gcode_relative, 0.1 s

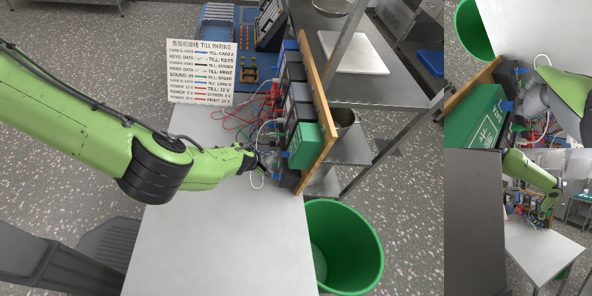R 304 -722 1021, 75 -66 -11, -9 6 -99, 0, tips 12 40 125, 16 55 126, 6 45 63, -10 43 56. Base. Camera -160 -592 1628, 60 8 -79, 16 -99 2

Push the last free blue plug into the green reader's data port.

G91 G1 X0.0 Y0.0 Z0.0 A0.0 B0.0 C0.0 S0.4
